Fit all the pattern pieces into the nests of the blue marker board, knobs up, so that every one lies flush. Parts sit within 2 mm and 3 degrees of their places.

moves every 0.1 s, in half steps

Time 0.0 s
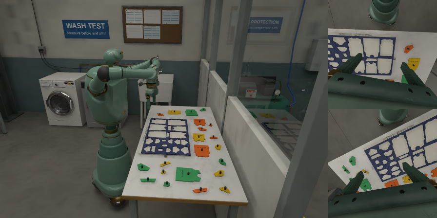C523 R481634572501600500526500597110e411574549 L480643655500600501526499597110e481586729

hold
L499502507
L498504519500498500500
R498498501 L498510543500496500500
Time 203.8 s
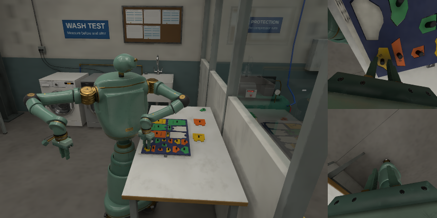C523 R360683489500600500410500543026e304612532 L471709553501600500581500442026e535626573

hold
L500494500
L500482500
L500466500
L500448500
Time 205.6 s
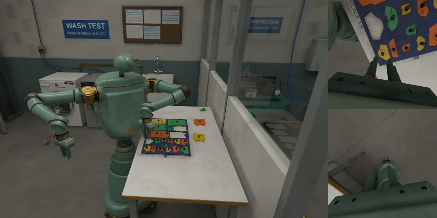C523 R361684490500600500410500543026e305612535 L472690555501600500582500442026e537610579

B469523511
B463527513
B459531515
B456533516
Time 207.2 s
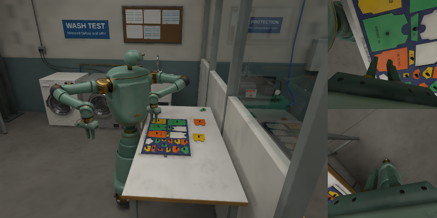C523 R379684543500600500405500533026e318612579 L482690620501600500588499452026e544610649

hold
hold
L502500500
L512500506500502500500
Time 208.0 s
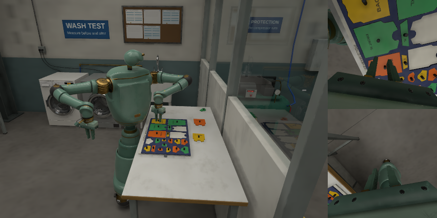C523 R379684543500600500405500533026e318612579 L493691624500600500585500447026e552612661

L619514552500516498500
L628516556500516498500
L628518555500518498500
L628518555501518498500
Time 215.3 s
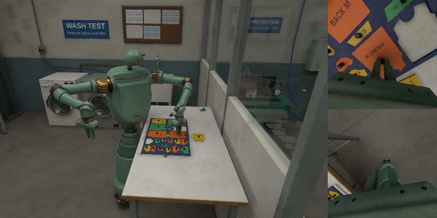C523 R379683543500600500405500533026e318612579 L532708601500600499583500555011e552618662

hold
hold
hold
L500500502500500500515
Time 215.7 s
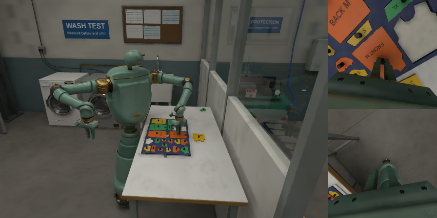C523 R379683543500600500405500533026e318612579 L532708601500600499583500555011e552618662

hold
hold
L500500500
L500498500
L500484500
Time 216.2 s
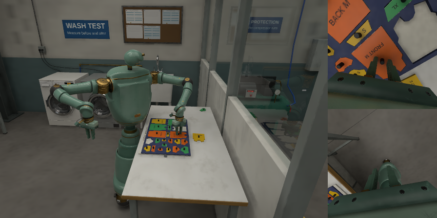C523 R379683543500600500405500533026e318612579 L532708601500600499583500555026e552618662

L502470500
L510456498
L522450497
L544458496
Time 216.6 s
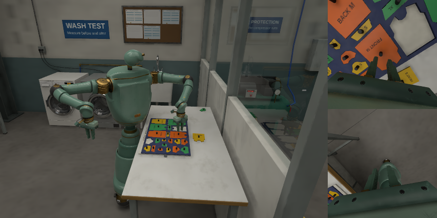C523 R379683543500600500405500533026e318612579 L535699601500600499583500555026e553614664

L566474491
L588488488
L598498488
L602500487502498500500
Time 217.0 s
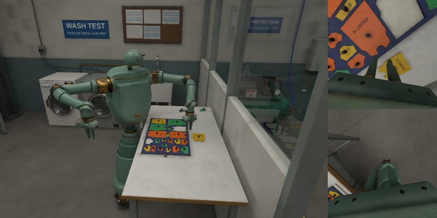C523 R379683543500600500405500533026e318612579 L554697598499600499583501555026e554614666

L599502485
L588514488
L570526492
L544530496
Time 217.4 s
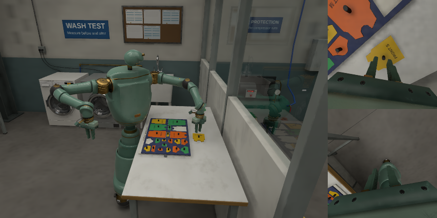C523 R379683543500600500405500533026e318612579 L570700595499600500583501556026e552620662

L522528497
L506522499
L500514500
L500508500
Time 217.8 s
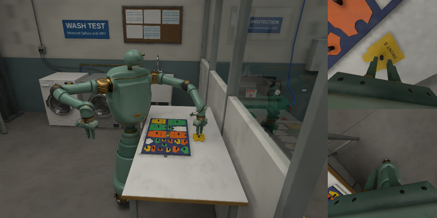C523 R379683543500600500405500533026e318612579 L572704594500600500583500556026e551624660

L500504500
hold
hold
L498506499
L498514499
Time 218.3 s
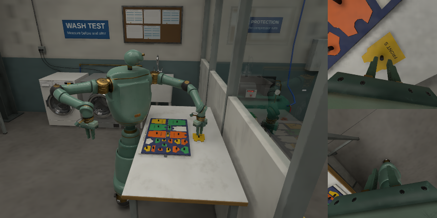C523 R379683543500600500405500533026e318612579 L572705594500600499583500556026e550625660

L498520499
L498522500
L498520500
L500512500
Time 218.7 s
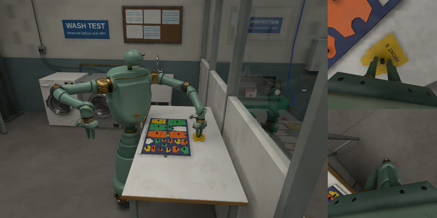C523 R379683543500600500405500533026e318612579 L571710594500600499583500556026e549627658

L500504500
hold
hold
hold
hold
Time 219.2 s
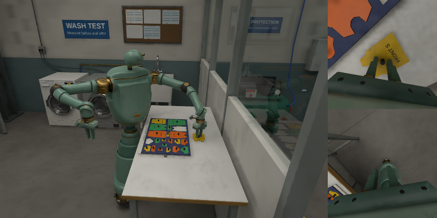C523 R379683543500600500405500533026e318612579 L571710594500600499583500556026e549628658

L500500502500500500474
hold
hold
hold
L500496500
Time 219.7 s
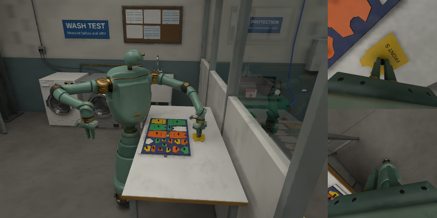C523 R379683543500600500405500533026e318612579 L572710594500600499583500556011e549628658

L500484500e503484495
L498468500500502500500
L493454504500508500500
L486446511500518500500
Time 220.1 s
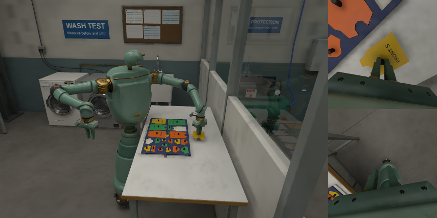C523 R379683543500600500405500533026e318612579 L571705594500600499584500554011e551623660

L473446525500538502500
L460452538500556502500
L450470549500574500500
L443488554500584500500
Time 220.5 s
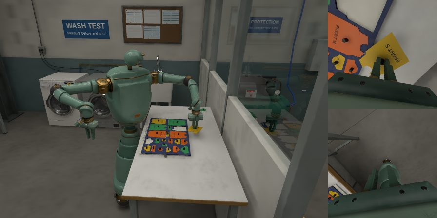C523 R379683543500600500405500533026e318612579 L564696602501600499598500519011e556617671

L439498557500588502500
L439498555500588502500e511496555
L439498557500586502500
L437500558502584500500
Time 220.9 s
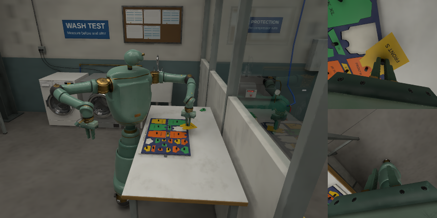C523 R379683543500600500405500533026e318612579 L549695615500600499586500450011e558616683

L437506558502576500500
L439512555500560500500
L448524549500538502500
L458534541500518502500
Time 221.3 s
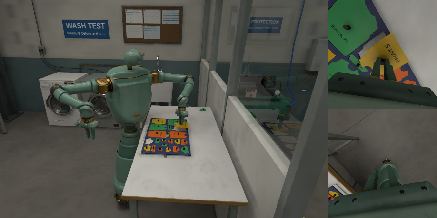C523 R379683543500600500405500533026e318612579 L538699626500600499561500421011e559619692

L475534524500506500500
L488528511500502500500
L495520503
L498512500
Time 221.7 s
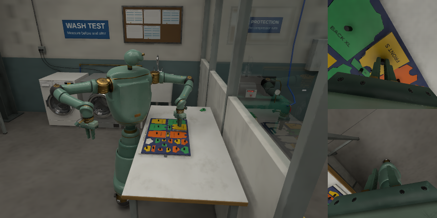C523 R379683543500600500405500533026e318612579 L535705629500600500560500420011e559622693

L500506500
L500502502
hold
L500500500
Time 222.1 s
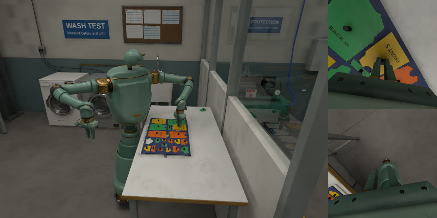C523 R379683543500600500405500533026e318612579 L535706629500600499560500420011e559622693

hold
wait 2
L499500502
L498502500
L498506500
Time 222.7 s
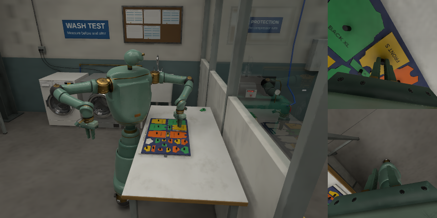C523 R379683543500600500405500533026e318612579 L535706629500600499560500420011e559623692

L500508500
L500510500
L500512500
L498508500
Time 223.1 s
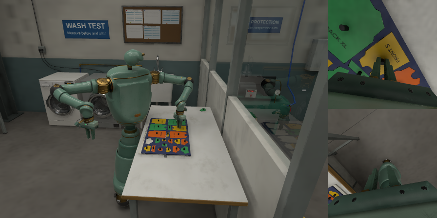C523 R379683543500600500405500533026e318612579 L535709628500600499560500420011e559624692

L499504502
hold
hold
hold
L500502500500498500515
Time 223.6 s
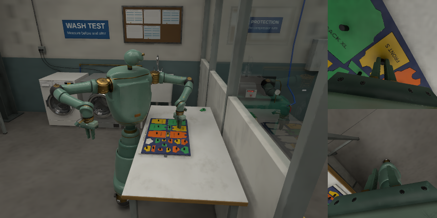C523 R379683543500600500405500533026e318612579 L535709629500600500560500420011e559624692

hold
L500500500500500500500
hold
L500490500
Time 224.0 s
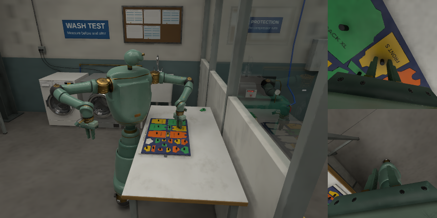C523 R379683543500600500405500533026e318612579 L535709629500600500561500420026e558624691

L500478500
L503462505
L509452514500498500500
L523452536500496500500
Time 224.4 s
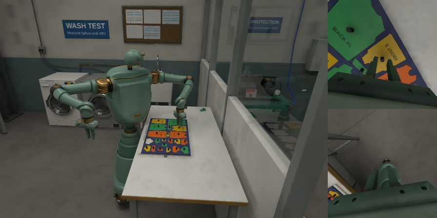C523 R379683543500600500405500533026e318612579 L536702630500600500561500421026e559621695

L541460560500494500500
L556474581500492500500
L565490596502490500500
L567498603502488500500
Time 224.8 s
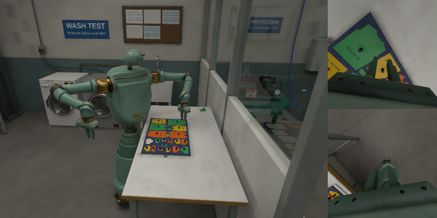C523 R379683543500600500405500533026e318612579 L547696645500600499565499424026e556618715

L570500607502488500500
L572500606502488500500
L572500606502488500500
L570500607502488500500
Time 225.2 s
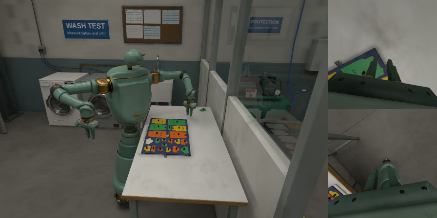C523 R379683543500600500405500533026e318612579 L562697668499600499572500430026e547617735

L570500607502490500500e453502562
L572500606502490500500e457506553
Re500504498 L572498605501488498500e462506542
L572498605501488498500e470502532
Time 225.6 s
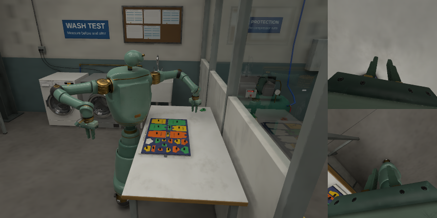C523 R379683543500600500405500533026e318613579 L576697687499600500576500435026e538618747

L568500605500488500500e480500521
L570502609500488500500e487502515
L572500605502488500500e497502505
L569500603502488500500e507502494
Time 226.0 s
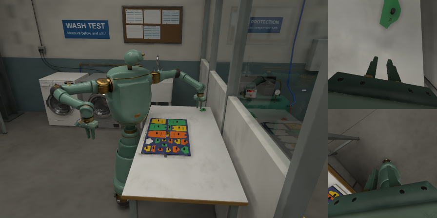C523 R379683543500600500405500533026e318613579 L594697712499600499582500443026e535618750

L569500603502490500500e513502485
Re500502498 L565504596502490500500e523504476
L555512580502490500500
L540518556
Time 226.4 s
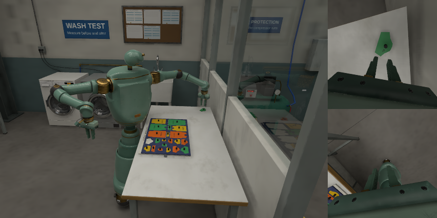C523 R379683543500600500405500533026e318613579 L607698732499600499586501450026e540619746

L522524534501498498500
L509524512501498498500
L503518503
L502510500
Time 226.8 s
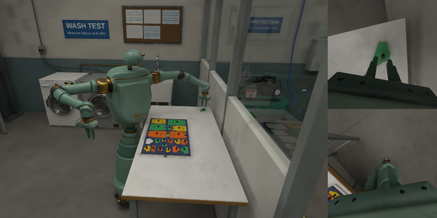C523 R379683543500600500405500533026e318613579 L610702736500600500587500451026e543619741

hold
L500502500
hold
hold
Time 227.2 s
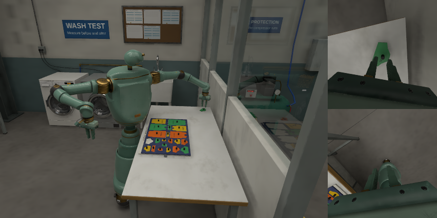C523 R379683543500600500405500533026e318613579 L611703736500600500587500451026e544619741

hold
L501508498
L501518498
L502526500
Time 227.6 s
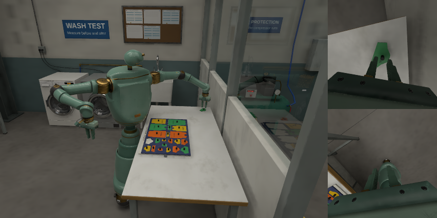C523 R379683543500600500405500533026e318613579 L611705736500600500587500451026e545619739

L502528501
L502522501
L500514500
L500506500
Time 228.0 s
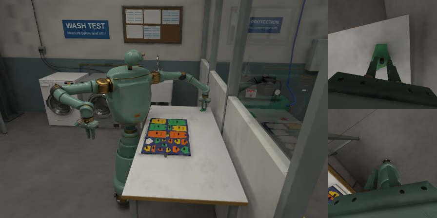C523 R379683543500600500405500533026e318613579 L611710736500600500587500451026e547620736

hold
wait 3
L498500500
L498502500
hold
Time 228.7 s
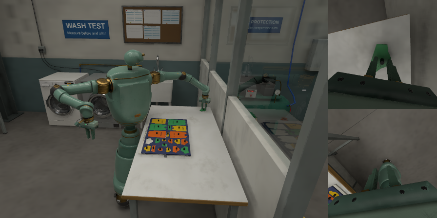C523 R379683543500600500405500533026e318613579 L611711736500600500587500451026e547620736

hold
hold
L500498500500500500474
hold
hold
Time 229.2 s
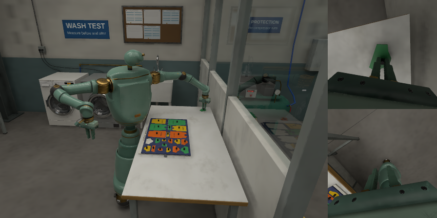C523 R379683543500600500405500533026e318613579 L611711736500600500587500451011e547620736

hold
L498492500
L500478500
L495464495
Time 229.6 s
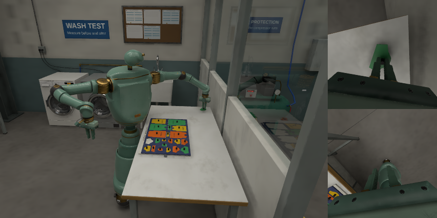C523 R379683543500600500405500533026e318613579 L611708736500600500587500451011e546620737

L486452485
Re500500502 L471448466500496500500e465484545
L454446443500494500500
L437458422500492500500
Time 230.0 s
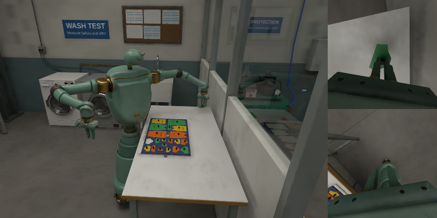C523 R379683543500600500405500532026e318613579 L603697727501600500589499454011e539617747

L425480407500490500500
L417496398499488502500
L412500395499488502500e490494509
Re502494500 L412500395499488502500e498502500
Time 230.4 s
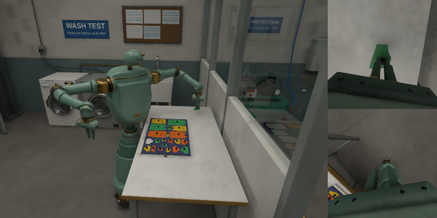C523 R379683543500600500405500533026e318613579 L586696706501600501592499462011e534615752

L412500395499490502500
L414500395497490503500
L410504394499488502500
L410502394499488502500
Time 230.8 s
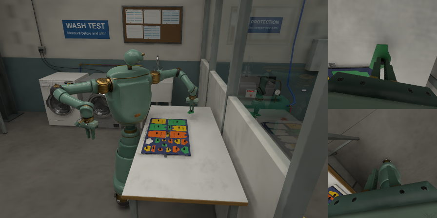C523 R379683543500600500405500533026e318612579 L567696685501600500595499469011e537615748

L410502394499488502500
L410502396499490502500
L412502395499490502500
L412502397499488502500
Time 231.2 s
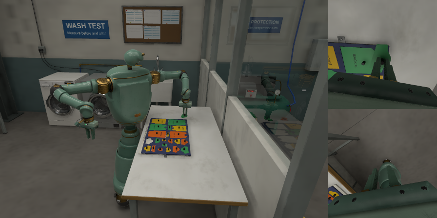C523 R379683543500600500405500533026e318612579 L549696663500600500597500477011e548617735

L412502397498488500500
L412500397498490500500e547518382
L410498396499490502500e541510367
L414498397499488502500e527510360
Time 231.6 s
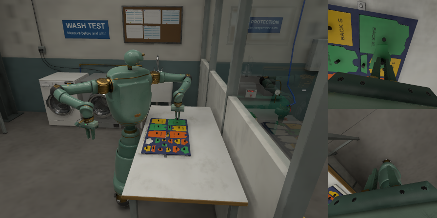C523 R379683543500600500405500533026e318613579 L532696644501600500599499484011e557621710

L412500397499488502500
L413500399499488502500
L412500397499488502500
L412500395498488500500
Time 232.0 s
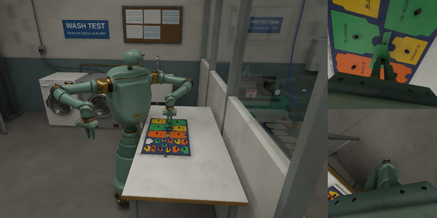C523 R379683543500600500405500533026e318612579 L511696620500600500600500494011e557623679

L412500397498488500500
L412498397499490502500
L415498399499490502500
L417500398498490500500
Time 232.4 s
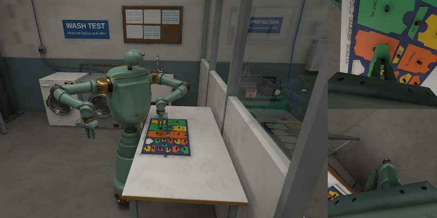C523 R379683543500600500405500533026e318612579 L495696602500600501600500500011e546624652

L416504396498490500500
L422514403498492500500
L434528421
L454534445
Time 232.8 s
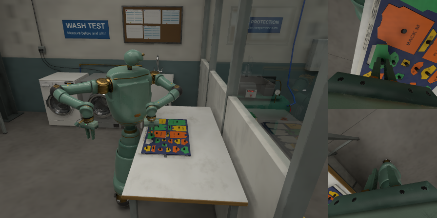C523 R379684543500600500405500533026e318612579 L478699582501600501600499506011e528627633

L476532469
L493526487
L500518498
L500510502
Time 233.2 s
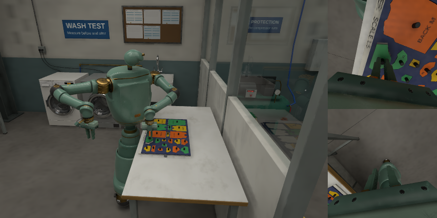C523 R379683543500600500405500533026e318612579 L474705578500600500600500506011e523632630

L502504501
L502502500
hold
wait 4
L502498501
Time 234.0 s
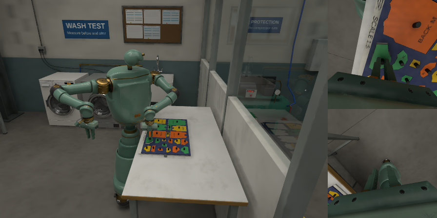C523 R379683543500600500405500533026e318612579 L475705578500600500600500506011e523632630

hold
hold
hold
L499500502
L499502504
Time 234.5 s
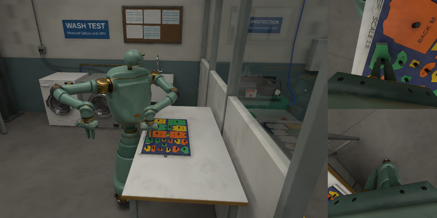C523 R379683543500600500405500533026e318612579 L475705578500600499600500506011e523632631

L499506504
L500508502
L500510502
L500512502
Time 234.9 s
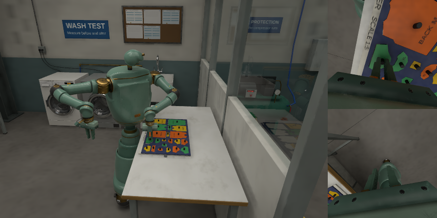C523 R379683543500600500405500533026e318612579 L475707579500600499600500506011e523633631

L499510502
L500506502
hold
hold
L502500500500500500515
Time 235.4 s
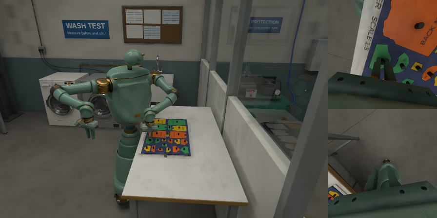C523 R379683543500600500405500533026e318612579 L475708579500600500600500506011e523634631

hold
L500500502
hold
L498492500
